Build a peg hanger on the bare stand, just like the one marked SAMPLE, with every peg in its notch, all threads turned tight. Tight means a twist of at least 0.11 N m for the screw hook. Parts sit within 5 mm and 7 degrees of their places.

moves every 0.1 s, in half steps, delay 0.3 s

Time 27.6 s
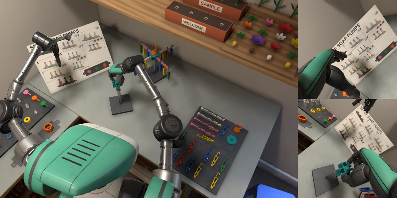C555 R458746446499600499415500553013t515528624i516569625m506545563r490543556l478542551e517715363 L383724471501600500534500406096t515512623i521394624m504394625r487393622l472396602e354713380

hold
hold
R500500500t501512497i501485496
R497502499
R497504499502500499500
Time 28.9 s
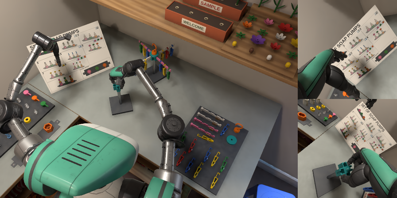C555 R458751446499600500415499553014t515528624i515568625m506545562r490543556l478542551e520715362 L383724471501600501534500406096t515512623i521394624m504394625r487393622l472396602e354713380

Rt500514496
hold
hold
R500500500t500507498i501493498
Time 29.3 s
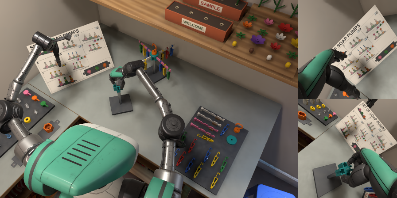C555 R458752446499600500415499553014t515527624i515568625m506545562r490543556l478542551e520714362 L383724471501600501534500406096t515512623i521394624m504394625r487393622l472396602e354713380

Rt501500500i500500501
Rt500499500i500501500
Rt500499500i500502500
Rt500498500i500502499
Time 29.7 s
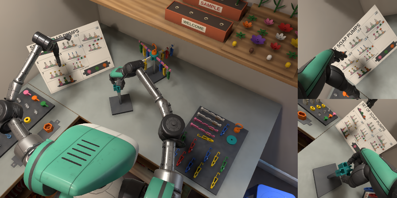C555 R458752446498600500415499553015t515527624i515568625m506545562r490543556l478542551e520714362 L383724471501600500534500406096t515512623i521394624m504394625r487393622l472396602e354713380

Rt500497500i500503500
Rt500490500i500509500m500499504r500498504l500499503
Ri500507500m500499506r500499503
Rt500494500i500504500r500498507l501498506
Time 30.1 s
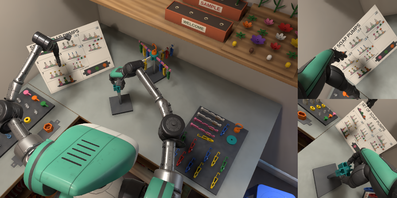C555 R458753446498600500415499553018t515525624i515571625m506545562r490543556l478542551e520714362 L383724471501600500534500406096t515512623i521394624m504394625r487393622l472396602e354713380

Rm500500506l500499504
R499494498m500500506r500500504l500500503
R499488498r500500502l500500502
R500472500m500500503r500500502
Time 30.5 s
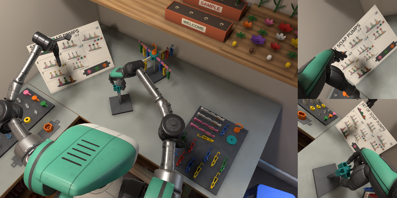C555 R458753446498600500416499553029t515516624i515578625m506544568r490541561l478540555e520714362 L383724471501600500534500406096t515512623i521394624m504394625r487393622l472396602e354713380

R500454500
R499450498r500500502l501500501e489466500
R499462498r500499501e491468499
R500478500
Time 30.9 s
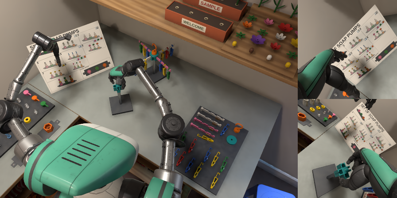C555 R458749446498600500415499553029t515516624i515578625m506544574r490541565l478540558e520713362 L383724471500600500534500406096t515512623i521394624m504394625r487393622l472396602e354713380

Rl500499501
hold
hold
Rt500499500i501501501m500500501
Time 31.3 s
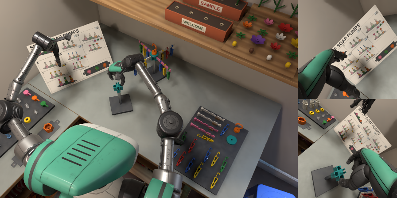C555 R458742446498600500416499554029t515516624i515578625m506544574r490540566l479540559e518708362 L383724471501600500534500406096t515512623i521394624m504394625r487393622l472396602e354713380

Rt500493501i502508502m499501512
Rt500483501i505518501m498512533
Rt500476499i506521499m499541546
Rt500479497i506520497m501555538
Ri505512498m502550518
Rt500494499
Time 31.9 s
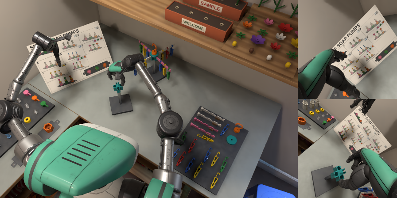C555 R458742446498600500416499554041t515509625i517586627m505544588r490540566l479539560e518708362 L383724471501600500534500406096t515512623i521394624m504394625r487393622l472396602e354713380

Rm500512499
hold
hold
R514502497500504500500t500505501i500490501m500494500
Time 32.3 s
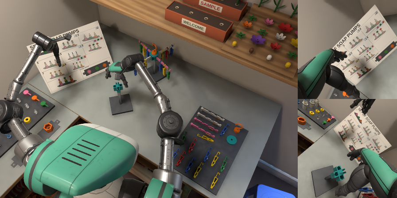C555 R458742446498600500416499554096t515488623i524606624m506602626r490540566l479539560e518708362 L383724471501600500534500406096t515512623i521394624m504394625r487393622l472396602e354713380

R533508496499512498500t500511501i500485501m500488500
R570516492499526498500t500515501i500485501m500488500
R601526488500538500500t500514500i500488500m500488500e608496470
R623532485501546502500t500512500i500487500m500488500e619494457
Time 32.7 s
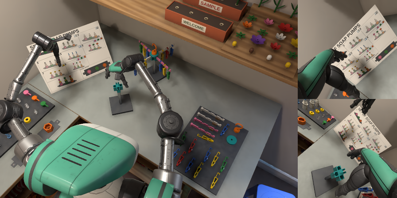C555 R459742446499600500416499554096t515489623i524604625m506605625r490540566l479539560e519708362 L383724471501600500534500406096t515512623i521394624m504394625r487393622l472396602e354713380

R627534484500548500500t500513500i500488500m500488500e605492450
R627534484500550500500t500514500i500488500m500488500e593494446
R625534485498550501500t500512500i500488500m500488500e578494447
R627536484498550501500t500510500i500488500m500488500e569496447
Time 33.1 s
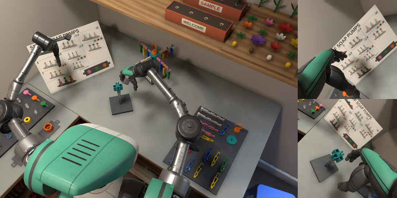C555 R477747444499600500431499573066t515506624i524585625m506589625r490540566l479539560e538707356 L383724471501600500534500406096t515512623i521394624m504394625r487393622l472396602e354713380

R628534486497548499500t500509500i500495500m500488500e557496449
R628534486499548498500t500509500i500495500m500493500e550500452
R627534484499550498500t500502499m500498499l500500499e542500455
R627536484499550498500t500499500m500498500l500501500e537502457
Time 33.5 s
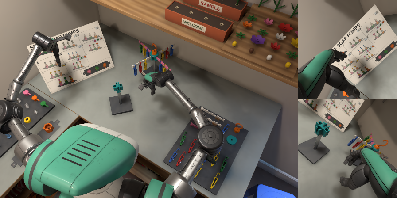C555 R503755441499600500461499592036t515521624i524569625m506574625r490540566l479539560e556706345 L383724471501600500534500406096t515512623i521394624m504394625r487393622l472396602e354713380

R628534486499550498500t500499500m501500500e532508461
R628536486498550501500t501506499i499497499m500497499r500501499l501500500e526510468
R628536486498550501500t500501500i500499500m500498500r500501500e521508472
R628534486499550498500t500501500m500499500
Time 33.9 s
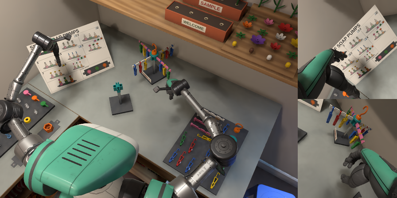C555 R529762437499600500495500600025t515526624i524565625m506567625r490540566l478539559e565706335 L383724471501600501534500406096t515512623i521394624m504394625r487393622l472396602e354713380

R625536485499548498500t500504499i500498499m500498499r500500499l500500499
R619538485499546498500t500499500i500501500m500501500r500500501l500500501
R603540489499540498500t500504499i500498499m500498499r500500499l500500499e504516499
R570546492499526498500t501508498i499497499m500496499r500500497l500500498e500512504
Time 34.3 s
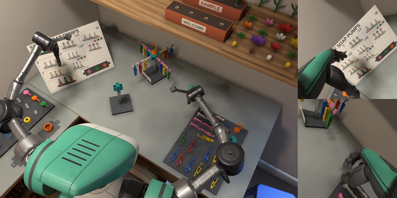C555 R556769434499600500530500595021t515528624i524563625m506565625r490541566l479539559e570708329 L383724471501600501534500406096t515512623i521394624m504394625r487393622l472396602e354713380

R535548497499512498500t501512497i499494498m500494498r500500497l501500497
R510538498500504500500i499496499m500496499r500500497
R500524500t499493503i501505502m500503502r500500502l500500502
R498508501l500500502
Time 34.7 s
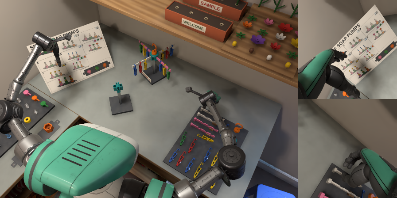C555 R576778432500600499555501584015t515532623i523561624m506563624r490541565l479539558e571712328 L383724471500600500534500406096t515512623i521394624m504394625r487393622l472396602e354713380

Rt499490503m500504502
Rr500500502l500500501
hold
hold
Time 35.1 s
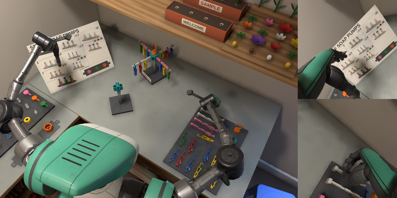C555 R578784432500600499556501583014t515533624i524563625m506563625r490540564l479539558e571714329 L383724471501600500534500406096t515512623i521394624m504394625r487393622l472396602e354713380

hold
R502504499
R501508497500502500500
R503516497
R501520497
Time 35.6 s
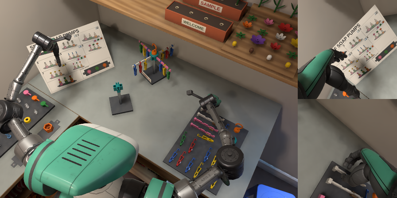C555 R578784432500600499556501583020t515529624i524564626m506564625r490540566l479539559e571714329 L383724471501600500534500406096t515512623i521394624m504394625r487393622l472396602e354713380

R502522499
R500520500
R500514500
R500508500
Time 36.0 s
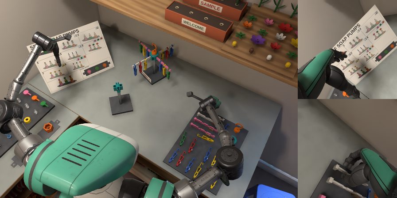C555 R578787431500600499557501582020t515529624i524564626m506564625r490540566l479539559e571715329 L383724471501600500534500406096t515512623i521394624m504394625r487393622l472396602e354713380

hold
hold
R500500500
hold
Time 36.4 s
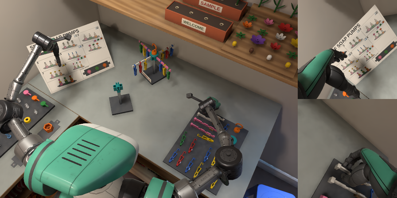C555 R578790431500600499557501582020t515529624i524564626m506564625r490540566l479539559e571717329 L383724471501600500534500406096t515512623i521394624m504394625r487393622l472396602e354713380

Rt500504500i500496500m500497500
Rt500506500i500494500m500495500
Rt500506500i500494500m500495500
Rt500505500i500494500m500495500
Rt500505500i500494500m500495500
Rt500505500i500493500m500495500
Rt500505500m500495500
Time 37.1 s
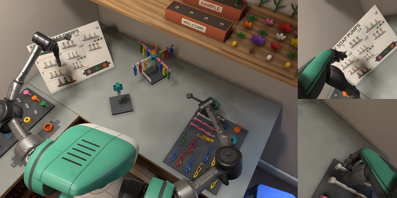C555 R578790431500600499557501582010t515534625i524559626m506560625r490540566l479539559e570717330 L383724471501600500534500406096t515512623i521394624m504394625r487393622l472396602e354713380

Rt500501500i499497499m500497500
Rt501508497i498495498m500498498r500500499
Rt501515494i498493497m500495497r500500497l500500498
Rt502520492i498491496m499493496l501500497
